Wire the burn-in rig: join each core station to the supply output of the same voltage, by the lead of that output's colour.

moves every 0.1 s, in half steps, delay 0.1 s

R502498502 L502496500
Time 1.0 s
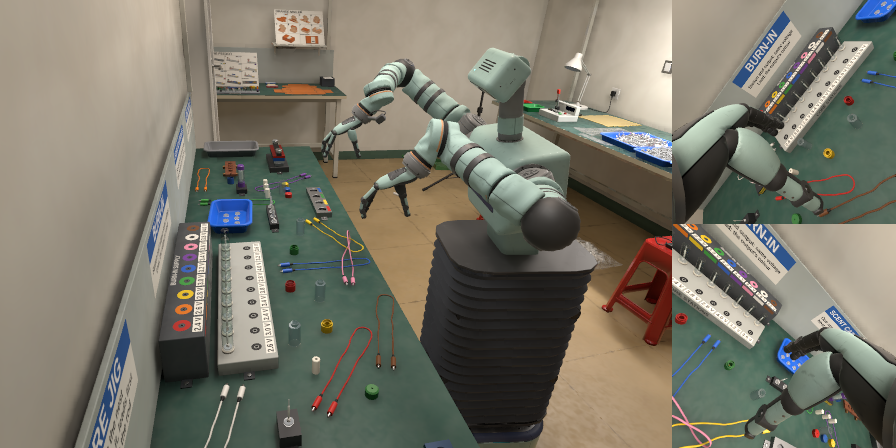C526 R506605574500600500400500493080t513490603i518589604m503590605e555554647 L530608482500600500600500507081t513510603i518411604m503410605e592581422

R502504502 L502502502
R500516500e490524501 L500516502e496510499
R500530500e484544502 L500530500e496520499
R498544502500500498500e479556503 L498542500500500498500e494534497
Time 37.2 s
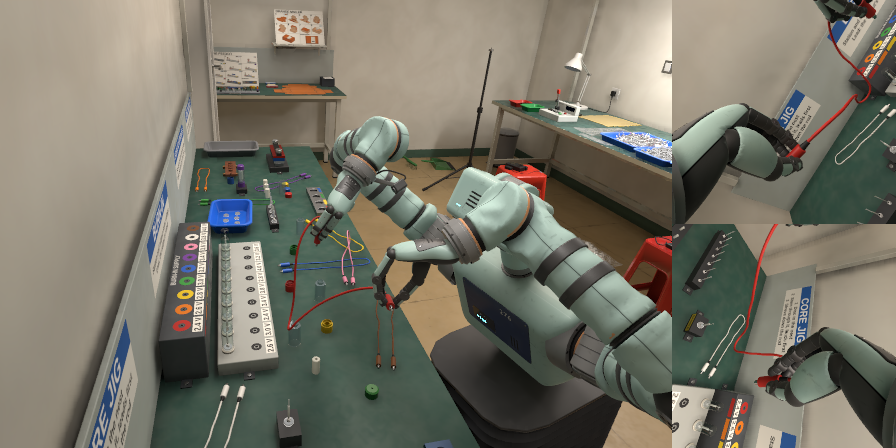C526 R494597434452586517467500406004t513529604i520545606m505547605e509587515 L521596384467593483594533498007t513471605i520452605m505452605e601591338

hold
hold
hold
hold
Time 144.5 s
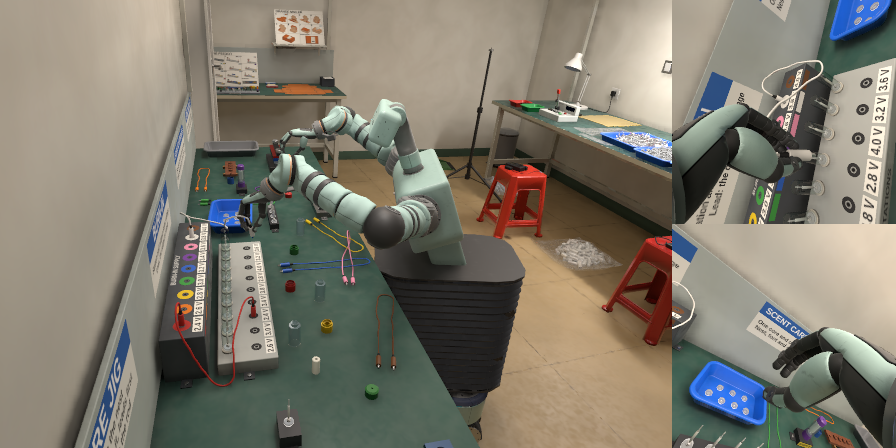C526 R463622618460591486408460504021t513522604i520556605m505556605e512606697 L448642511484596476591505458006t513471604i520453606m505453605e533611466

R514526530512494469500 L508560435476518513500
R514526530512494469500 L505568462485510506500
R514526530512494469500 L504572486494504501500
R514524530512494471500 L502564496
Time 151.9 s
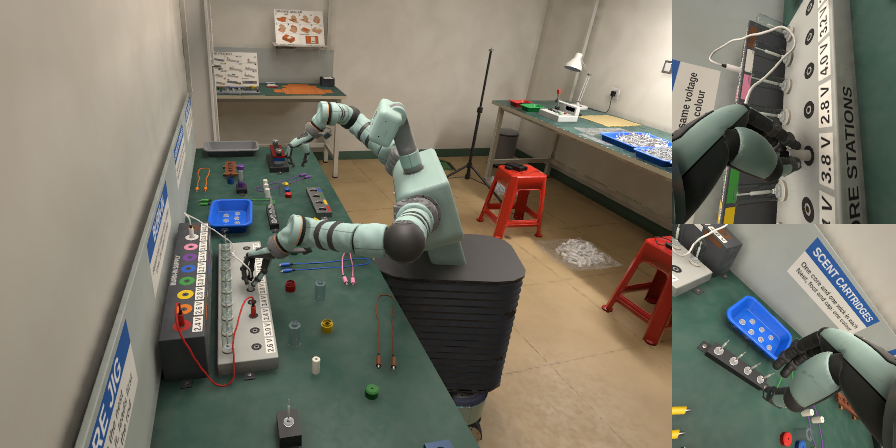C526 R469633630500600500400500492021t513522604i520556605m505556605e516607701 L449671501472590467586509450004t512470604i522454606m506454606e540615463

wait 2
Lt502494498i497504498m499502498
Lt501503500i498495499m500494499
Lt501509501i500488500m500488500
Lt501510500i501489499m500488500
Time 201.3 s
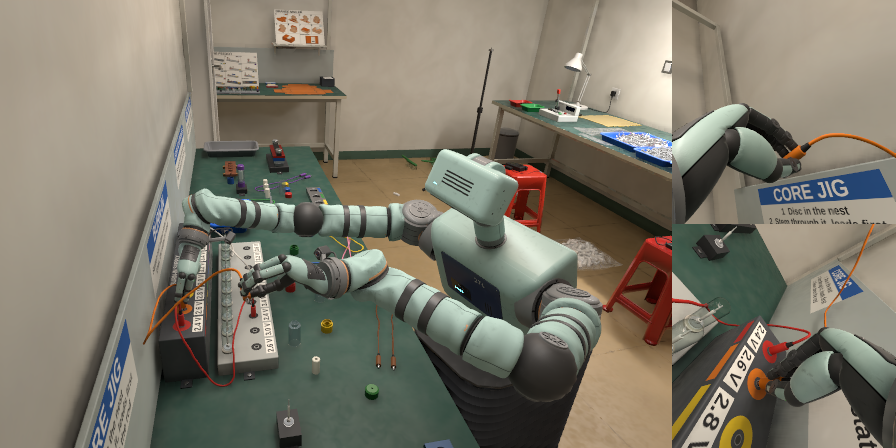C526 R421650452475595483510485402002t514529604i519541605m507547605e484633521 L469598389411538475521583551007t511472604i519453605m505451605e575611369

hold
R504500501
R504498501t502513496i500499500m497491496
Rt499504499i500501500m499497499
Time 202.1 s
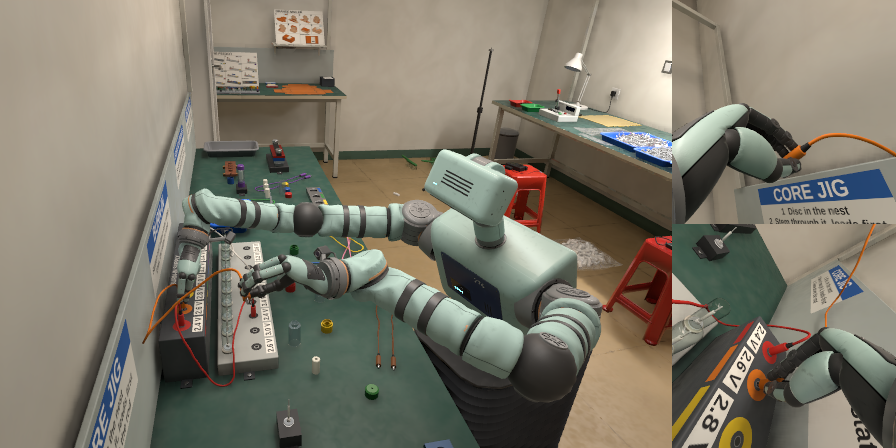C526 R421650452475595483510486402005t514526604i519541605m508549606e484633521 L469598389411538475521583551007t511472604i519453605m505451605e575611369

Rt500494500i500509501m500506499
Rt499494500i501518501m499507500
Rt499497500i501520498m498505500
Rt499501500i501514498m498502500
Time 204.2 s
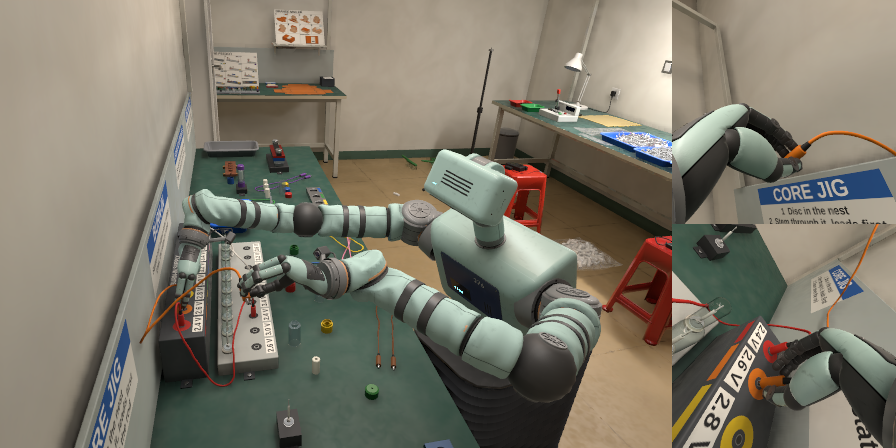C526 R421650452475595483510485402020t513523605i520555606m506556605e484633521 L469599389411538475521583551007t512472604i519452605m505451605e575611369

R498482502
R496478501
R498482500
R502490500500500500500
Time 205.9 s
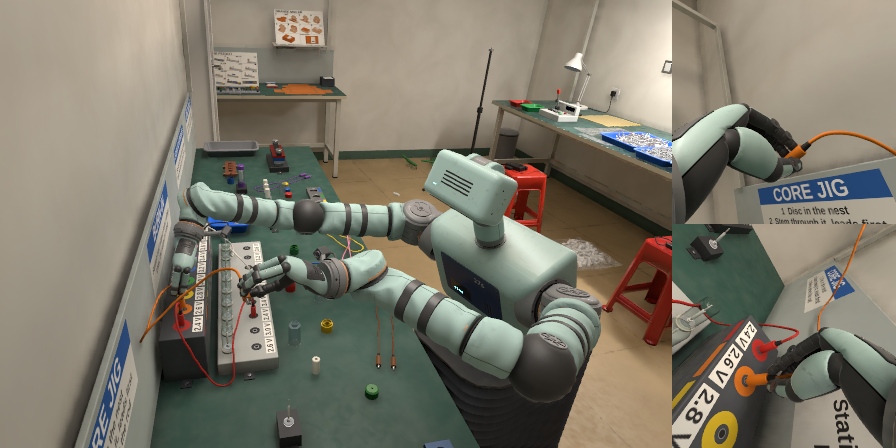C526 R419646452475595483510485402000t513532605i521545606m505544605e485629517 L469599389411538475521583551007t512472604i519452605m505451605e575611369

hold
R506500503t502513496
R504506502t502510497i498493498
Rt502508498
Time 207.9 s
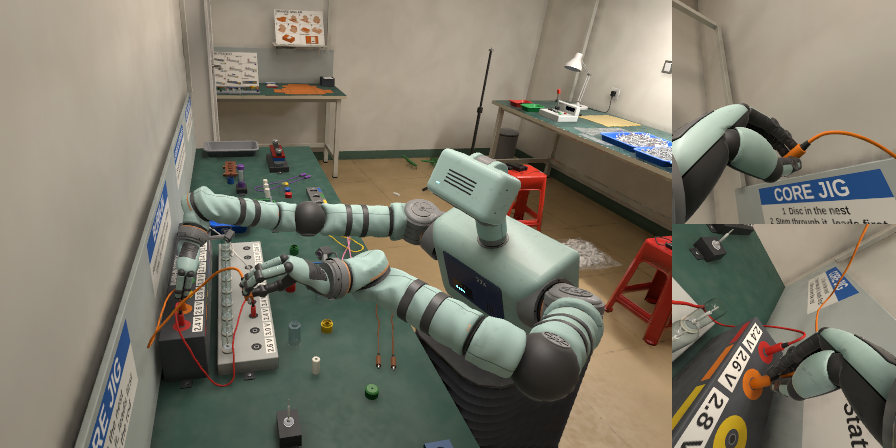C526 R421648452475595482510484402000t509535604i521544606m506541604e485632519 L470598389411538475521583551007t512471604i519451605m505450605e575611369

R489530509
R488530502
hold
hold
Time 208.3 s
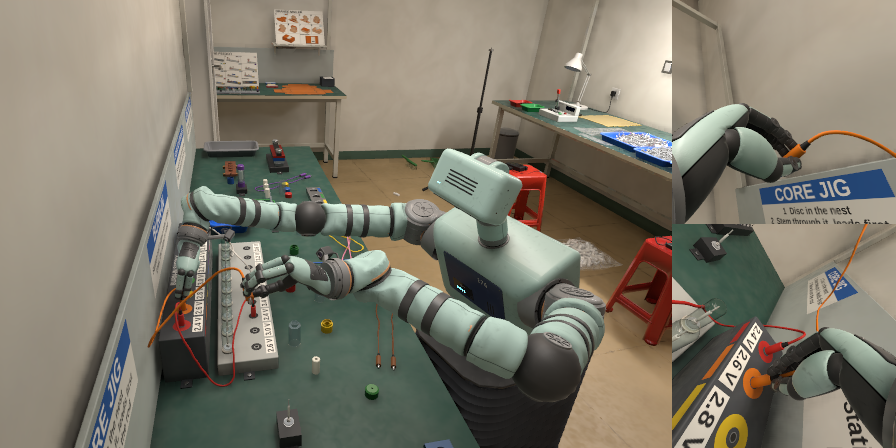C526 R420648452475595482510484402000t510535604i521544606m506542604e485631518 L470598389411538475521583551007t512471604i519451605m505450605e575611370

R491526505
R493518505
R495510505
R497502506
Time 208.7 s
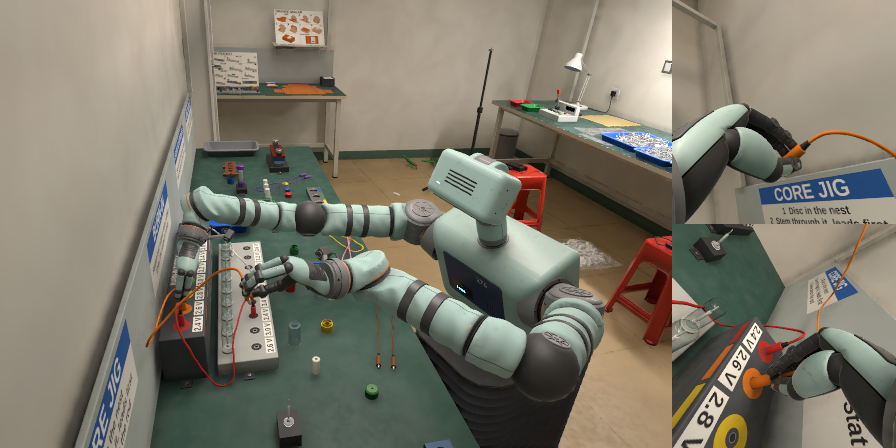C526 R420648452476595482510484402000t510535604i521544606m506542605e485631518 L470599389411538475521583551007t512471604i519451605m505450605e574611370

R499496504
R501492504
R503490504
hold
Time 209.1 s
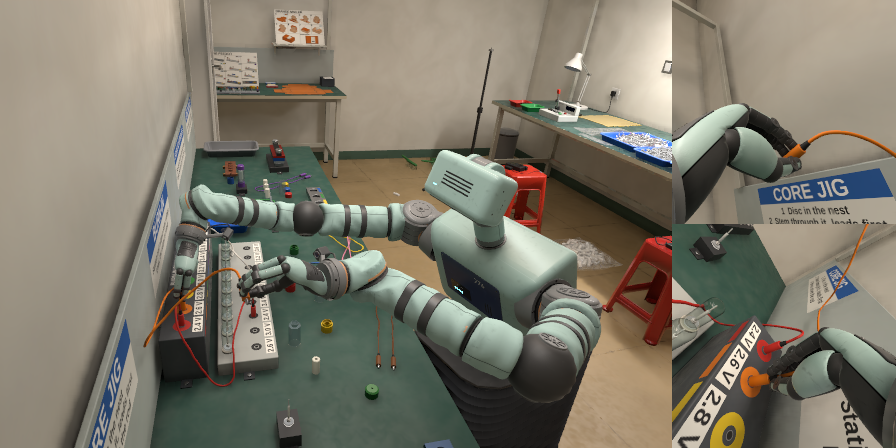C526 R420648452476596483510485402000t511535604i522545606m506542605e485630519 L469599389411538475522583551007t512471604i519451605m505450605e575611369

R506492503
hold
hold
hold
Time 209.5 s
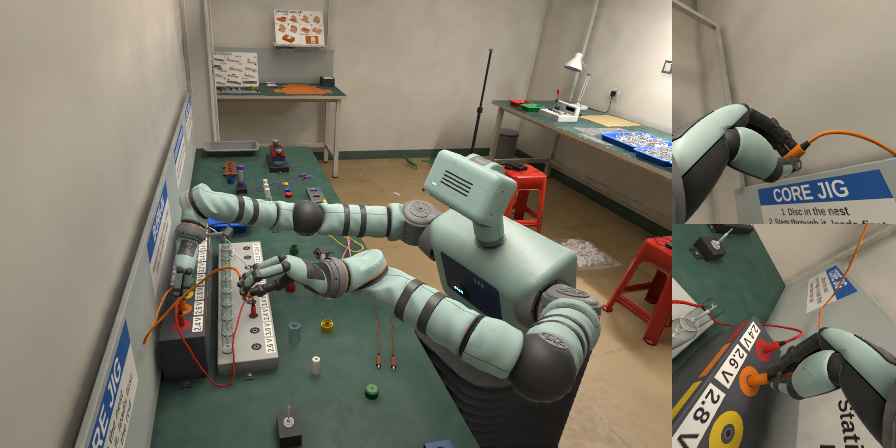C526 R420647452475596483510485402000t511535604i522544606m506541604e485630519 L469598389411538475521583551007t512471604i519451605m505450605e575611369

Rt503511496i497490496
Rt502506498i498495499m500501500
Rt502495500i499505500m500509501
Rt501486500i499513500m500515501
Rt501485500i498512499m500516501
Ri499512499m500510500
Rt500495500i499505499m500504500
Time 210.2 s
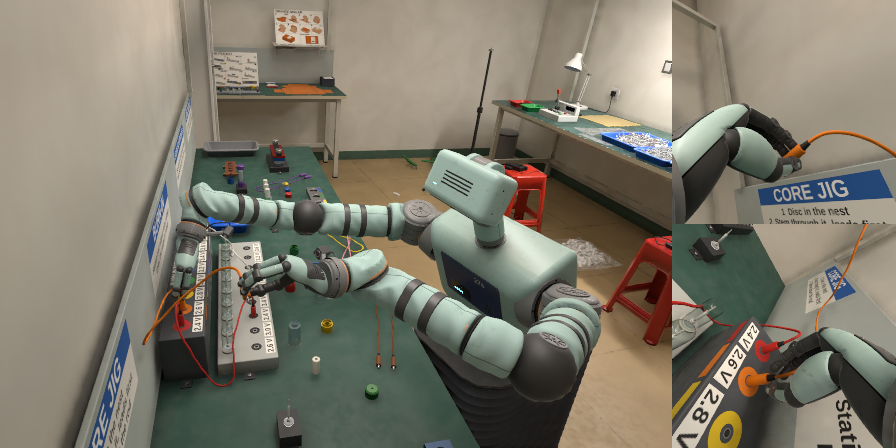C526 R420647452475595483510485402020t513523604i520555606m506557605e485630519 L469598389411538475521583551007t512471604i519451605m505450605e575611369

Ri500502500
hold
hold
hold
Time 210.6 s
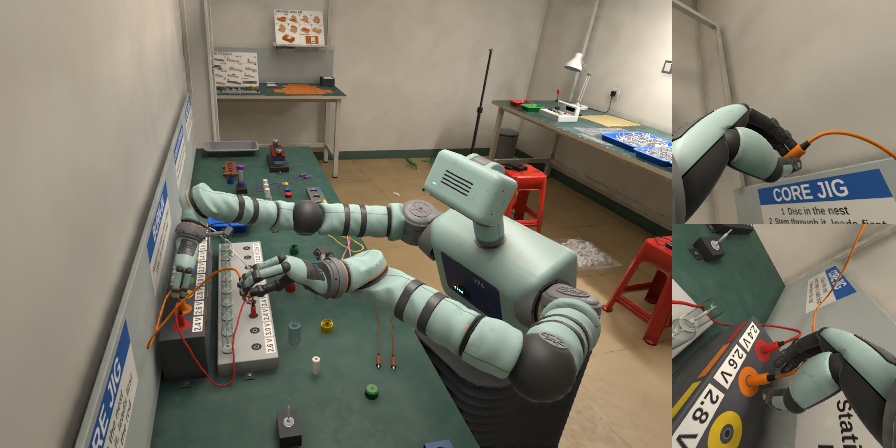C526 R420647452475595483510485402026t513520604i520559605m506559605e485630519 L469598389411538475521583551007t512471604i519451605m505450605e575611369

R506494501
R506488503
R509474505
R515456508
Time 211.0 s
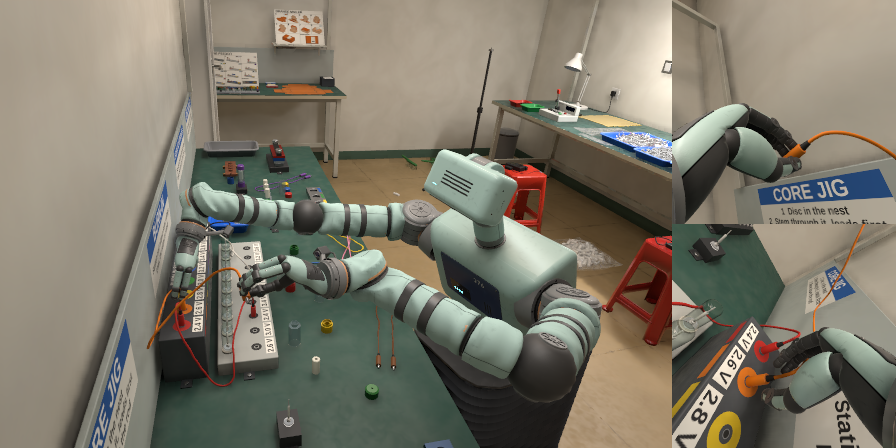C526 R420645453476596483510485402026t513520604i520559605m506559605e485629519 L469599389411538475521583551007t512471604i519451605m505450605e575611369

R519436508
R521422509500502498500t500498500i500502500m500502500
R530418500499510492500
R542424487498520484500
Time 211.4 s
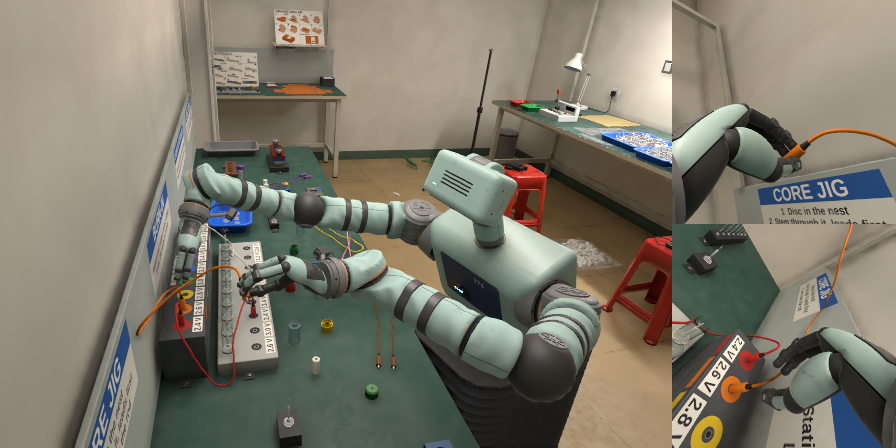C526 R423631454477596484508485401028t513519604i520560605m506560605e486621519 L469598389411538475521583551007t512471604i519451605m505450605e575611369

R553442477497532475500
R565458468496540469500
R569464462496544465500
R570464460497544463500 L506498503
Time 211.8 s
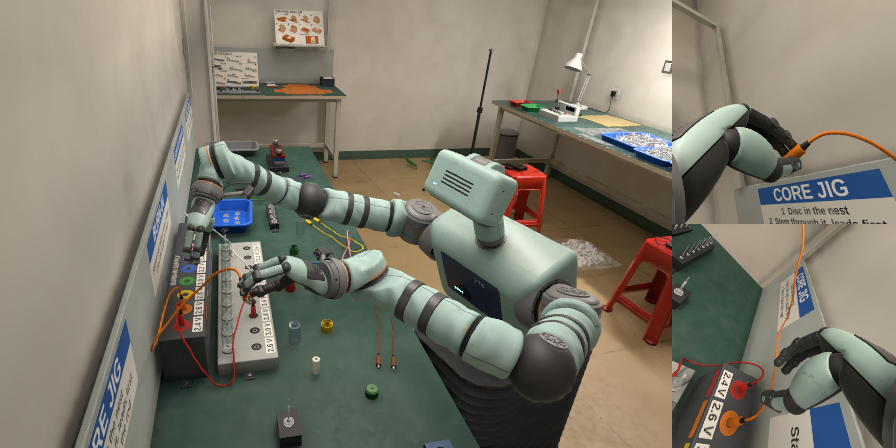C526 R436620448492599486480484403030t512518604i520561605m506561605e486617521 L469599389411538475521583551007t512471604i519451605m505450605e575611369

R569466462495544463500 L513500510
R569466462495544463500 L520504519t503486495i499507498m499507497
R567466462495546461500 L530508532e500500500
R569466462495546463500 L539512543
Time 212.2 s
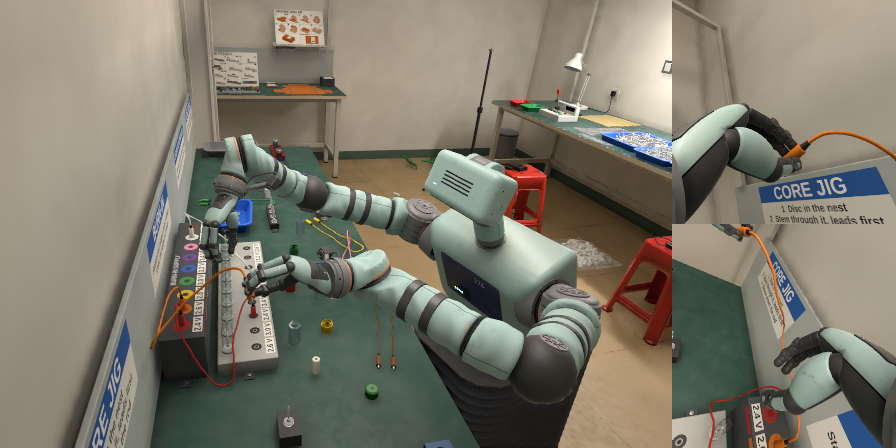C526 R451613439514597482445492417030t512518604i520561605m506561605e488611520 L472600392411538475521583551007t512471604i519451605m505451605e575611369

R569466464495546463500 L542512548
R569468464497544463500 L542514548
R569468462497544463500 L542516548e489510505
R569468464495546463500 L543516546
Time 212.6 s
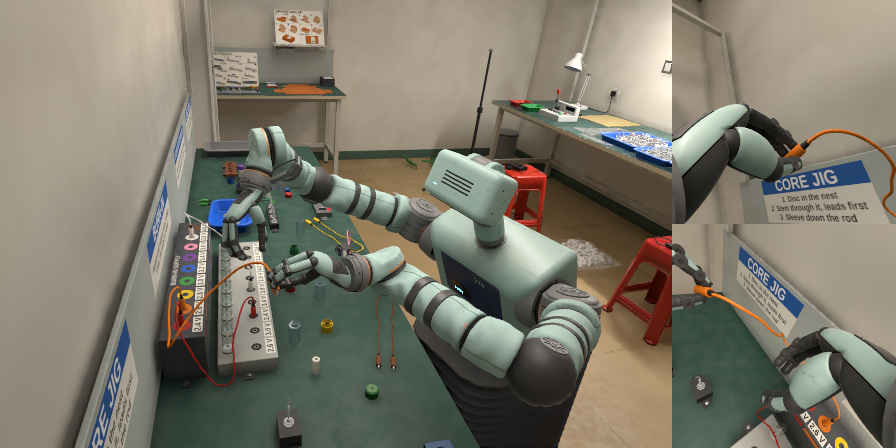C526 R467606431532590471420510441030t512518604i520561605m506561605e491603517 L481603402411538475521583551007t513471604i520451605m505451605e574613369

R567468466494544465500 L541512546
R563470468496540467500 L539512545
R549476476497530473500 L530510534e487510506
R534484486498520484500 L520506521
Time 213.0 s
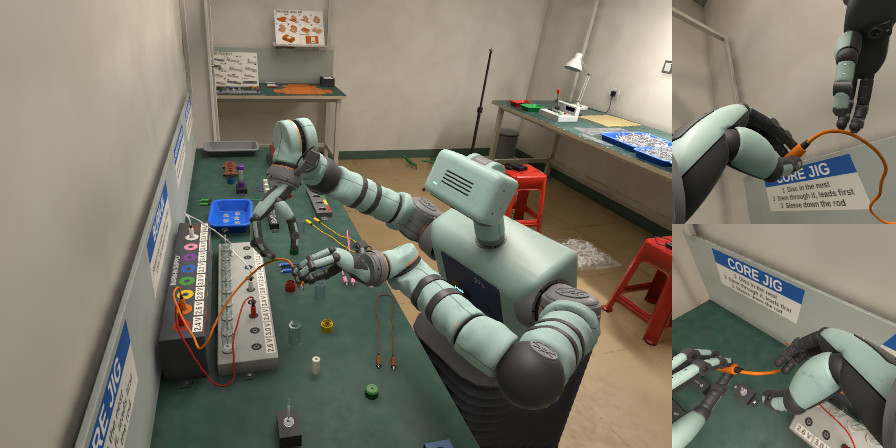C526 R481599423543579457410530467030t512518604i520561605m506561605e496596512 L489607412411538475521583551007t513471604i520451605m505451605e571616371

R517490494499510492500 L511502511
hold
Lt501485494
L502496502
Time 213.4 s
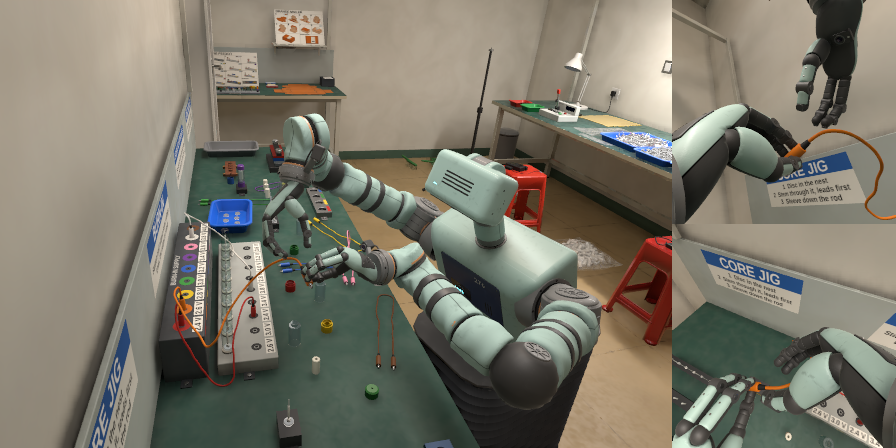C526 R484598421544577453410535473030t512518604i520561605m506561605e496595512 L491608413411538475521583551007t513471604i520451605m505451605e571616371

hold
hold
hold
L501498504
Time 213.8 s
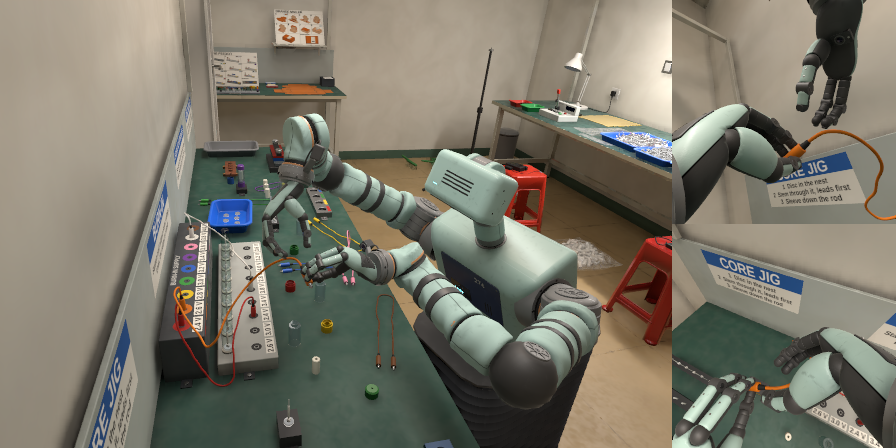C526 R484598421544577453410535473030t512518604i520561605m506561605e496595512 L491608414411538475521583551007t513470604i520451605m505451605e570616371

hold
R502496502
hold
hold
R504504499
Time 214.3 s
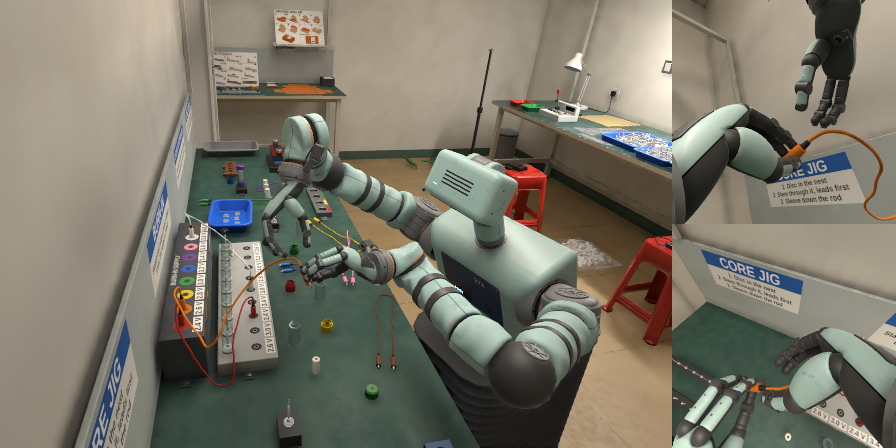C526 R484598421544577453410535473030t512518604i520561605m506561605e496595512 L491608414411538475521583551007t513470604i520451605m505451605e570616371

R507512495498500498500
R512520487498498498500
R516526484498496498500 Lt501486495i499508497m500506498
R516528484
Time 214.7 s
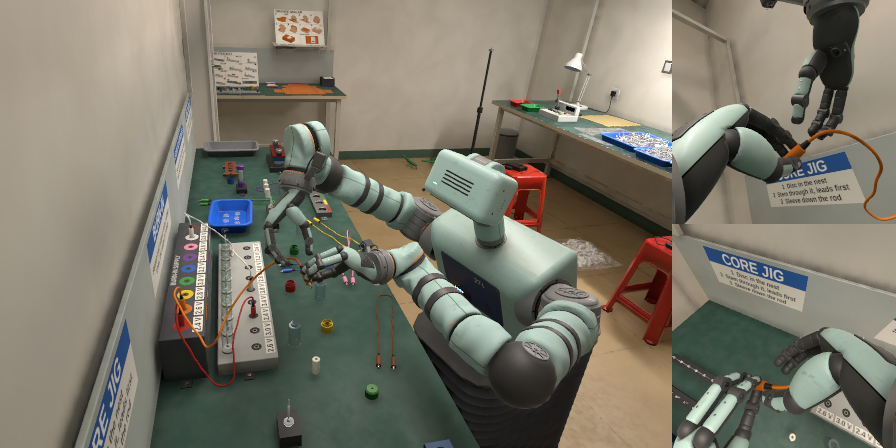C526 R486603418546576453411536471030t512518604i520561605m506561605e495597511 L491608414411538475522583551007t513470604i520451605m505451605e570616371

R516522488498498498500
R511514491
R508506497
hold
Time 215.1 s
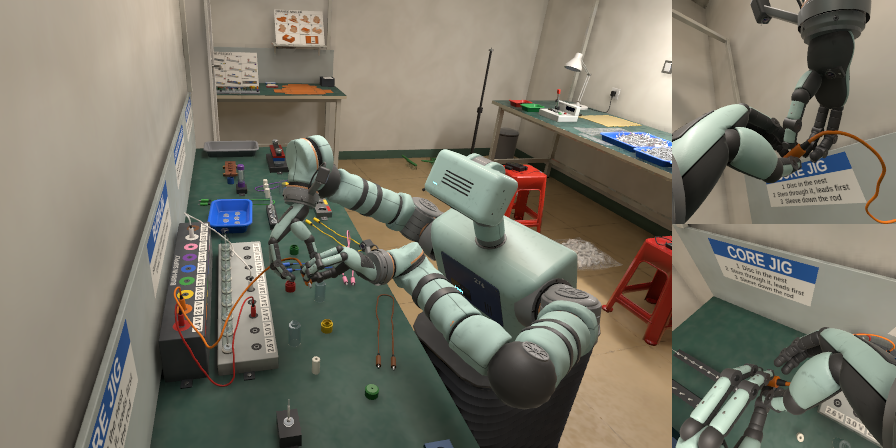C526 R488607416547575453412537470030t512518604i520561605m506561605e494599511 L491608414411538475521583551007t512471604i520451605m505450605e570616371

hold
R502496500t500503500i500497500m500497500
Rt500505500i500495500m500495500
Ri500495500m500495500
Rt500504500i500495500m500495500
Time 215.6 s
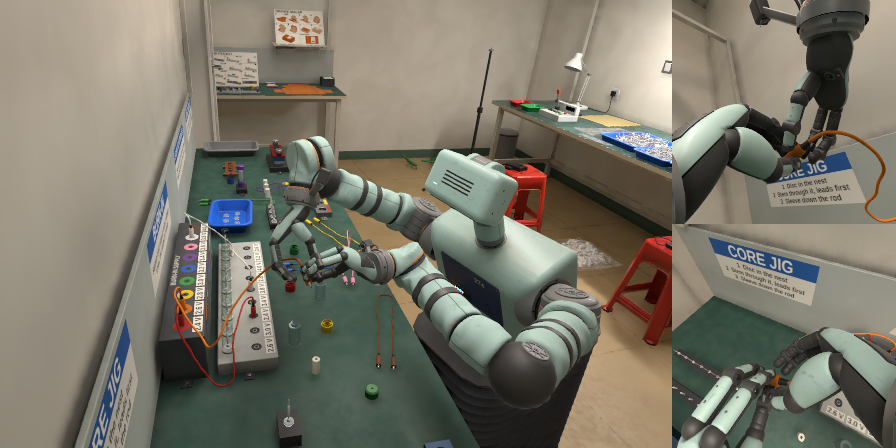C526 R488607416547575453412537470023t513521604i520557605m506557605e494599511 L491608414411538475521583551007t512471604i520451605m505450605e570616371

Rt500504500i500495500m500495500
Ri500495500m500495500
Rt500503500i500494500m500494500
Rt500504500i500494500m500494500
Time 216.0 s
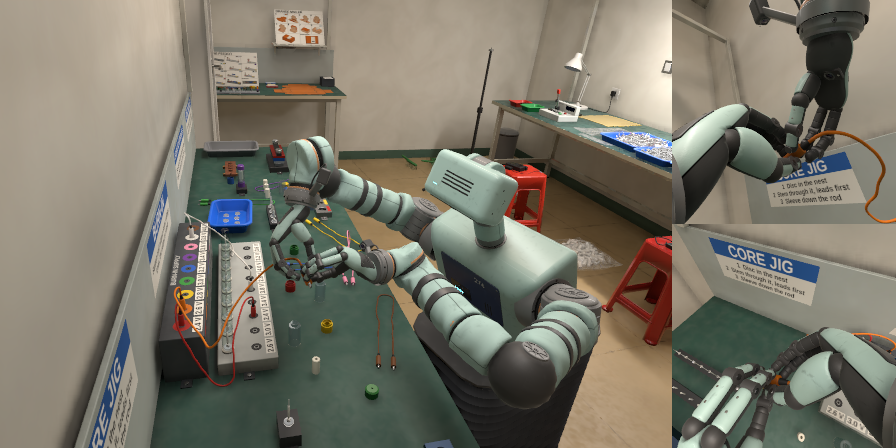C526 R488607416547575453412537470013t513525604i520551606m506551605e494599511 L491608414411538475521583551007t512471604i520451605m505450605e570616371

Rt500504500i500494500m500494500
Rt500502500i500494500m500494500
Rt500503499i499497499m499498499
Rt501508497i499496497m499497497
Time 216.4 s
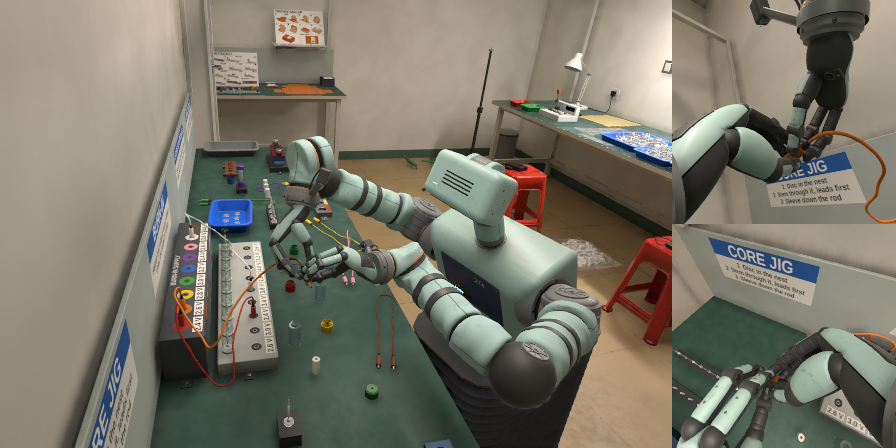C526 R488607416547575453412537470007t513526605i521547607m506546607e494599511 L491608414411538475521583551007t512471604i520451605m505450605e570616371

Rt501513495i498495496m499495496
Rt501512496
Ri498493498
hold
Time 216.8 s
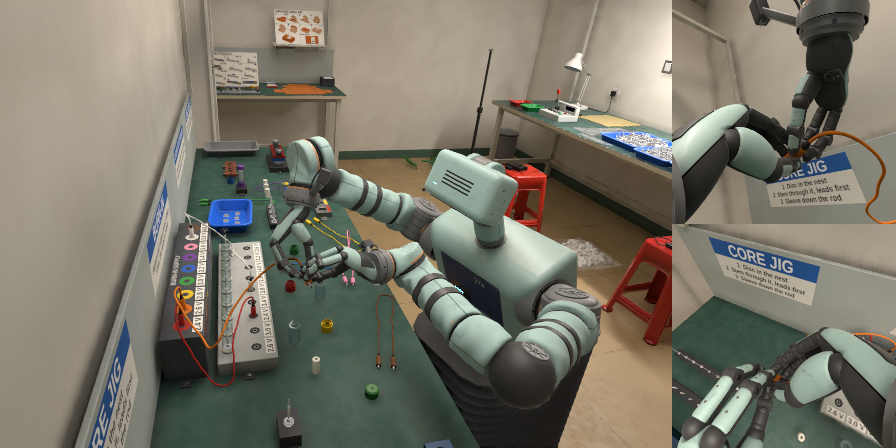C526 R488607416547575453412537470006t513528604i520547605m505546605e494599511 L491608414411538475521583551007t512471604i520451605m505450605e570616371

hold
hold
Lt501493498i499504499m500504499
Lt499500500i500501500m500500501
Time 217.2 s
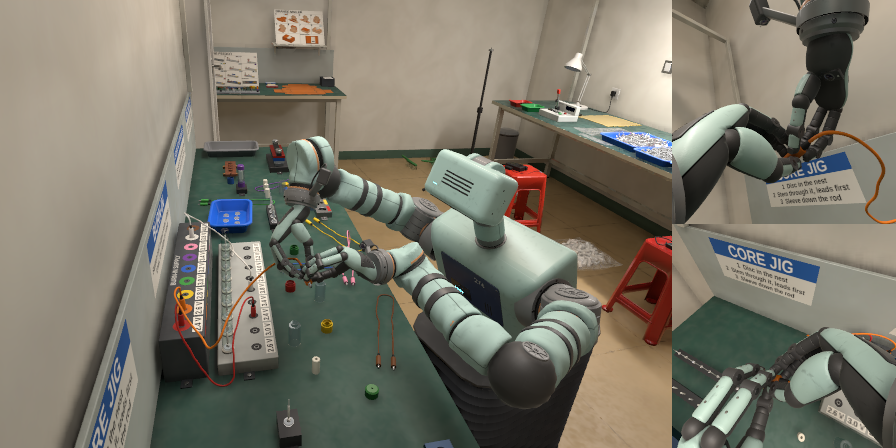C526 R488607416547575453412537470006t513528604i520547606m505546605e494599511 L491608414411538475521583551007t512471604i520451605m505450605e570616371

Lt500501500i500499500m500499500
Lt500501500i500498500m500498500
Lt500502499m500497499
Lt500502500i500497500m500497500
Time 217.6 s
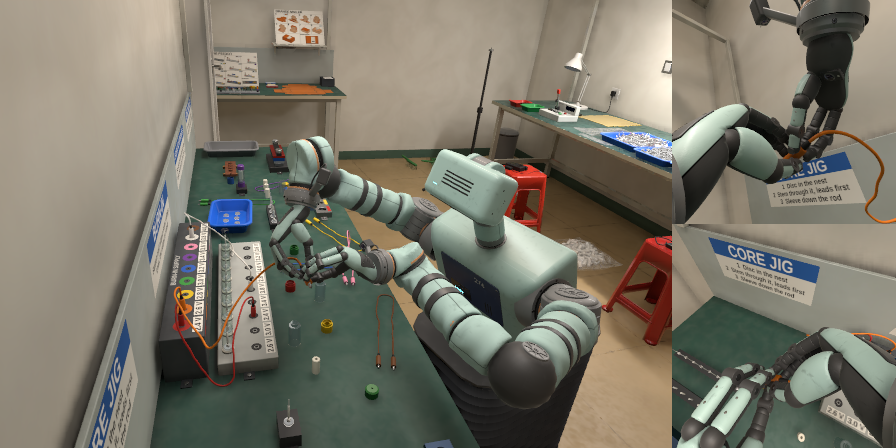C526 R488607416547575453412537470005t513528604i520547606m505546605e494599511 L491608414411538475521583551011t512473604i520449605m505449606e570616371

Lt500505500i500494500m500496500
Lt500503501i500494500
Li500497500
hold
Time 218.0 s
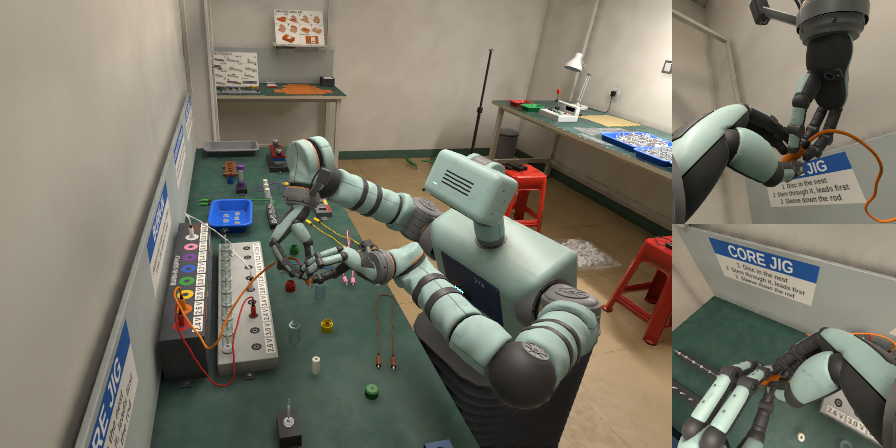C526 R488607416547575453412537470005t513528604i520547606m505546605e494599511 L491608414411538475521583551020t512477604i520444605m505445606e570616371

L506496503
L512492504t501501500
R502498502 L521488507
R502500502502500502500 L533484510
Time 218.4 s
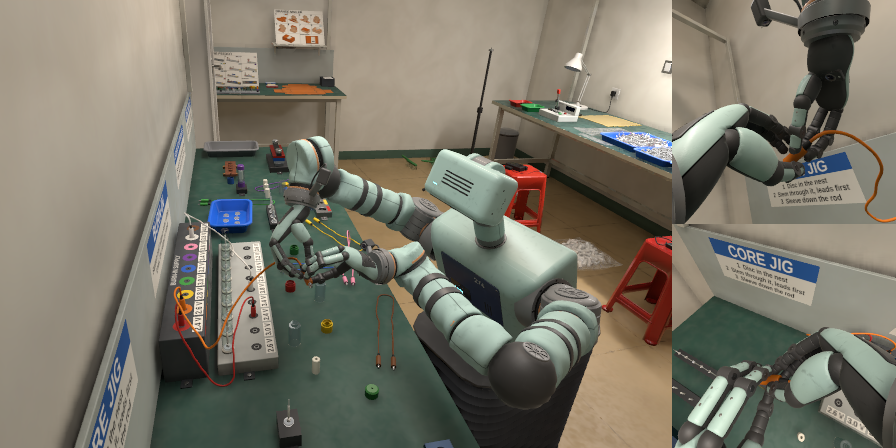C526 R488607416547575453412537470005t513528604i520547606m505546605e494600511 L492607414411538475521583551021t513477605i520444605m505444606e570616371

R497506508503494506500 L537484509500502498500e511494493
R490514515508486515500 L538486505501502494500e518488488
R481526524511478526500 L535492496500502488500
R474538531514470532500 L530502486501504480500
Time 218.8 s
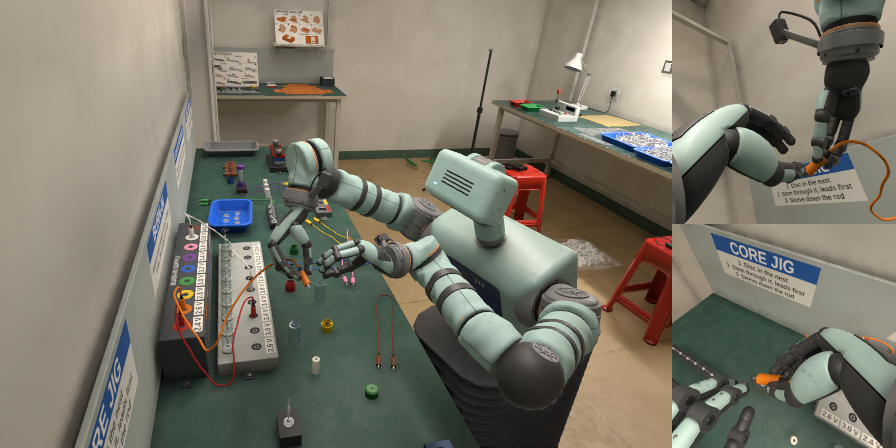C526 R486610418544581460411531465005t513528604i520547606m505546605e493601512 L500605415412541477525583551021t513478605i520444605m505444606e574614369

R471542537518464537500 L525510479503506474500
R471544537519464539500 L522514473504508468500
R471544537519464539500 L520514470502508466500
R473544537519464539500 L520516470502508468500
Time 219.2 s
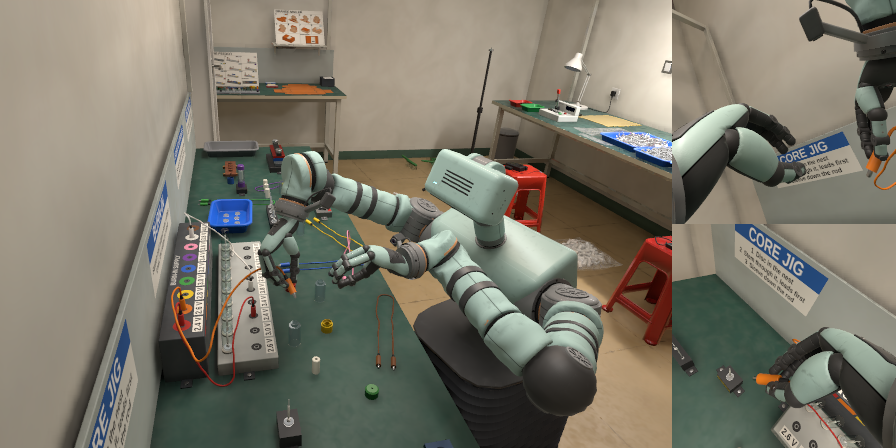C526 R478621427527594481417512445005t513528604i520547606m505546605e489608517 L505608410421559482544574550021t513478605i520444605m505444606e584611363

R473546537517464538500 L520516470504508468500
R473546537517464538500t500511497 L520516470504508466500
R473546537519466539500 L520516470504508466500
R471546539519466539500 L518516470502506466500
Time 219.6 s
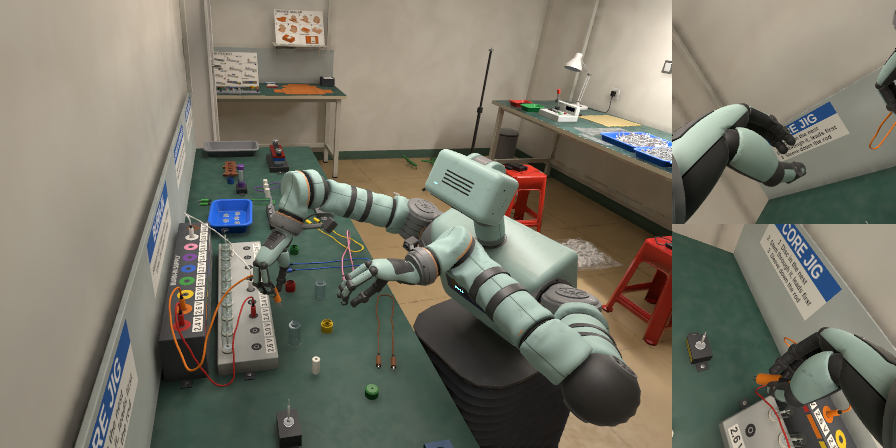C526 R471631435500600498434498425005t512528604i520546605m505546605e487615525 L510613403438577488564559549021t513478605i520444605m505444606e594610359

R473546539520464537500 L518518470502506466500
R473548539518464537500 L518518470504508468500
R478552533516470532500 L518516470504508468500
R483558526513476526500 L518516470502508466500
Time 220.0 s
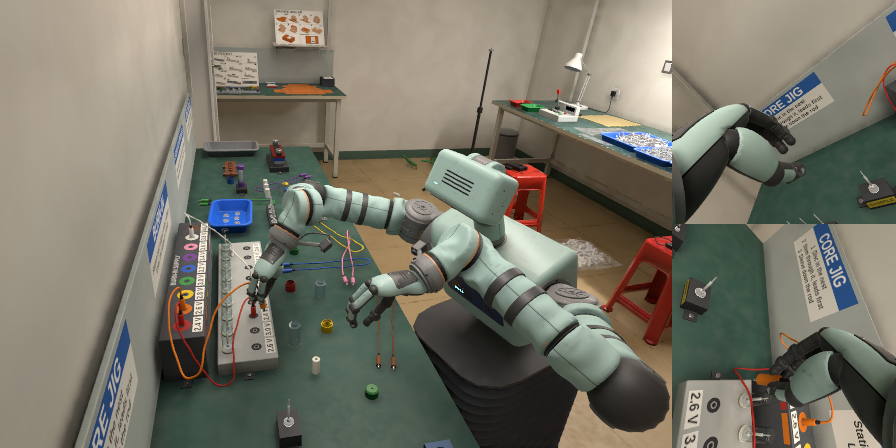C526 R463643444471595508458494410005t512528604i520546605m505547605e485624533 L514619396458591493579540546021t513478605i520444605m505444606e601610357

R490564517508484517500 L518518470502508466500
R495570509 L518520470502508468500
R499566504502498502500e499532506 L518518472504508468500
R502554500 L518516472504506468500
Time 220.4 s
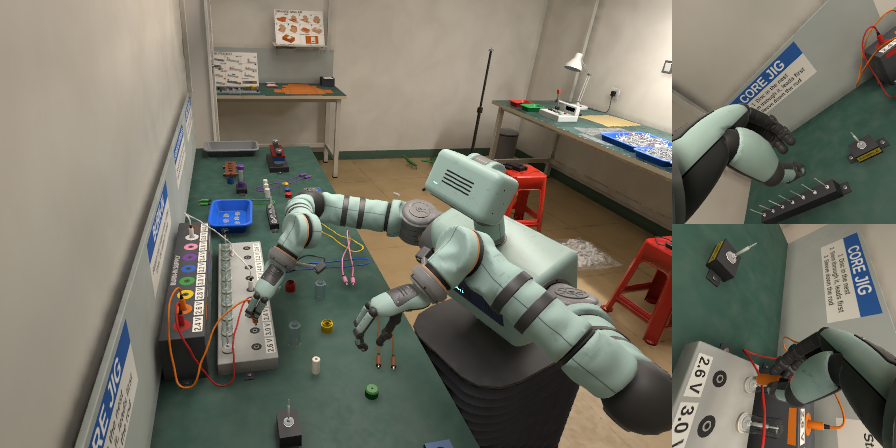C526 R461658447460591509467495406005t512528604i520546605m505547605e485632538 L518624390482598498590517541021t513478605i520444605m505444606e603610357

R504538501 L515512478501506474500
R504524502 L510510485500504482500
R502510502 L507504493501502490500
hold
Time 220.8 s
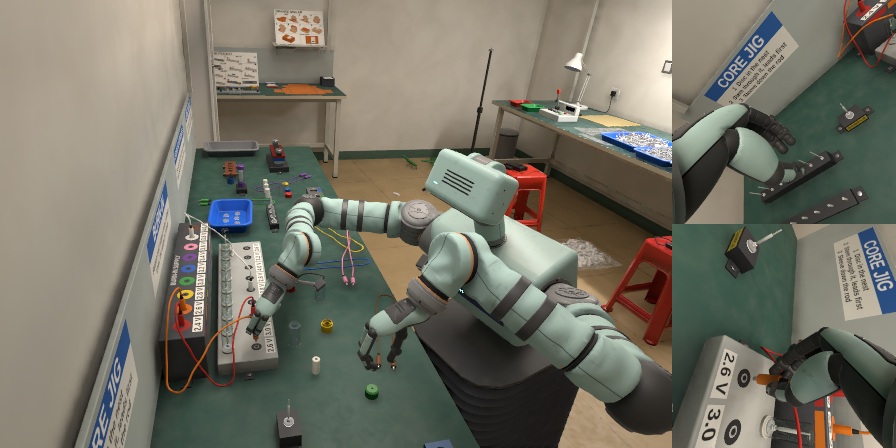C526 R461666447460591509468495405005t512528604i520546605m505547605e485635538 L521627385500600500593500538021t513478605i520444605m505444606e603610357

hold
L502496500
hold
R502500500502500502500
R504504497507500505500
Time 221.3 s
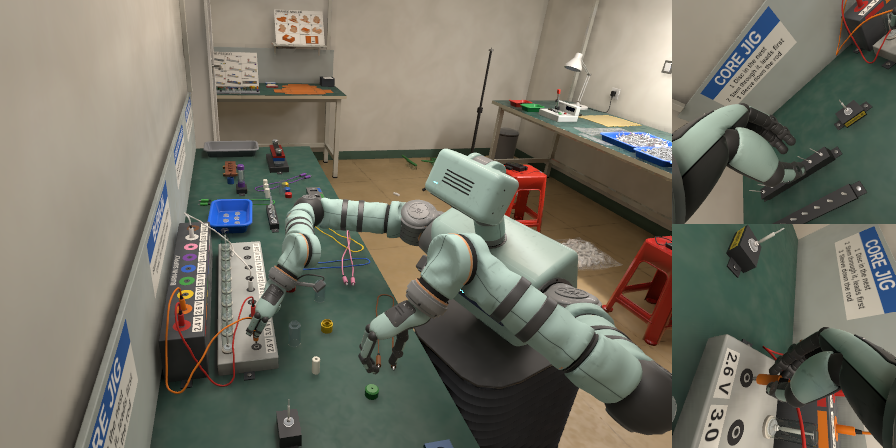C526 R461666447459591510468496405005t512528604i520546605m505547605e485635538 L522627385500600500593500537021t513478605i520444605m505444606e603610357

R504508497509500507500
R504508497507500507500
R504508499
R502506502
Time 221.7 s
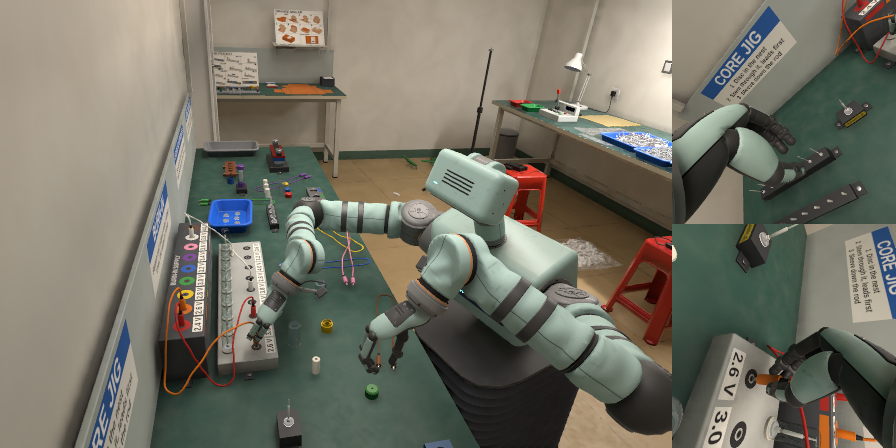C526 R461669446455588514468499405005t512528604i520546605m505547605e484636535 L522627385500600500593500537021t513478605i520444605m505444606e603610357

R502502502
hold
hold
R498502504497500496500t502512496i499493497
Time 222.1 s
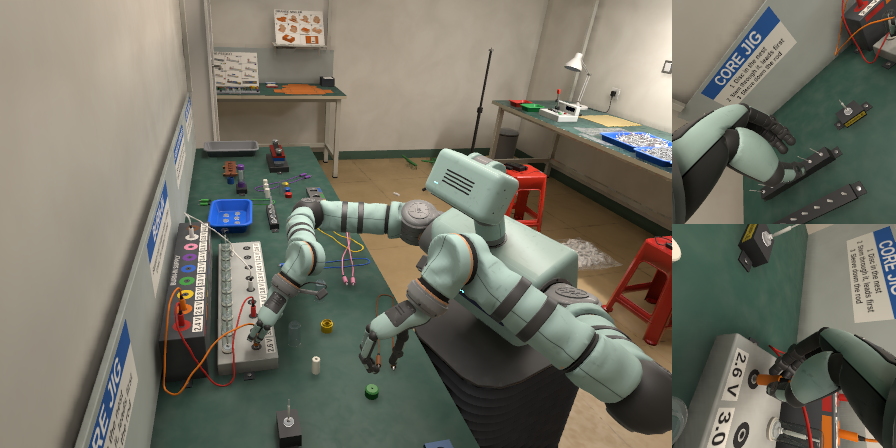C526 R461669446455588514468499405005t511529604i520546605m505547605e484636535 L522627385500600500593500537021t513478605i520444605m505444606e603610357

R496502503495500489500t502513495m500493497
R498502498509500495500
R503504494519500506500
R508504497510500519500
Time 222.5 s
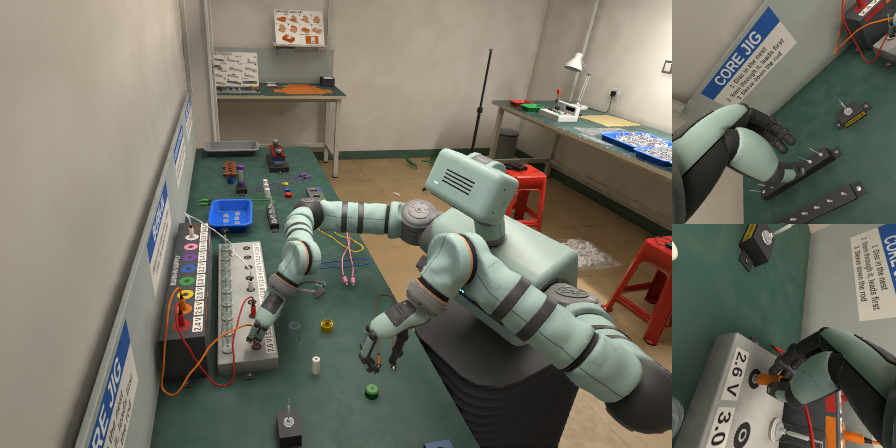C526 R461670445457588519468505405005t511529604i520545605m506547605e484635533 L522627385500600500593500537021t513478605i520444605m505444606e603610357

R511504505491500525500
R506502513476500511500
R498502516473498492500
R491502509489500478500t503513496
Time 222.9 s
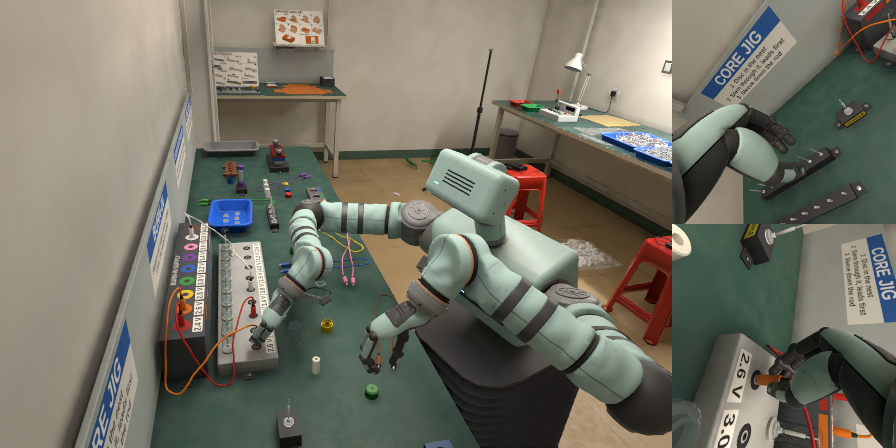C526 R462670446450587507468490406005t511529603i520546605m506547605e485638539 L522627385500600500593500537021t513478605i520444605m505444606e603610357

R490502499510500471500
R497504492524498487500
R503506492526498505500
R506506499509500511500
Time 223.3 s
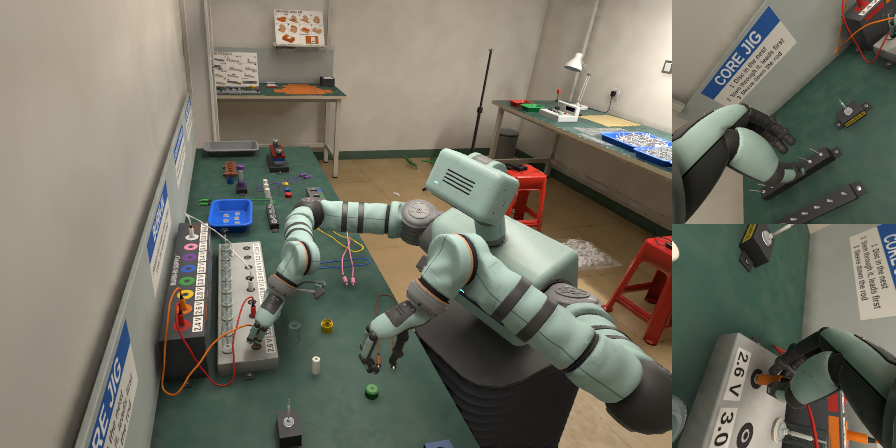C526 R461670446458589519468505405005t511529604i520545605m506547605e484635533 L522627385500600500593500537021t513478605i520444605m505444606e603610357

R505504507489500509500
R501504508487500504500t504514496m499493497
R499504506
hold
